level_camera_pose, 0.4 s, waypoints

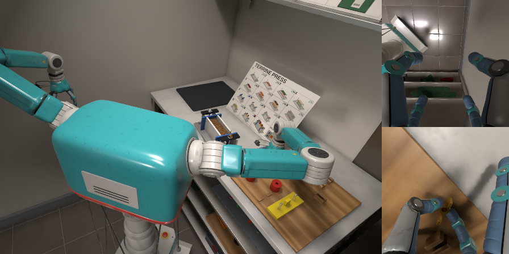R 434 800 763, -1 100 0, 84 1 54, 11, tips 0 -13 123, 90 0 114, 0 11 123, -87 0 116. L -575 642 951, 0 100 0, -97 0 25, 89, tips 0 51 123, 51 0 123, 0 -51 123, -51 0 123. Base. Camera 831, 4 62 78, 100 -6 0
R609700441499600500584501554011t500500500i500500500m500500500r500500500 L356660488500600500403500525089t500500500i500500500m500500500r500500500 B500500500

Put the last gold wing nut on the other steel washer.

R603690450499600500582501557000t500509495i492500505m500488494r501500501 L356660488500600500403500525090i501500500
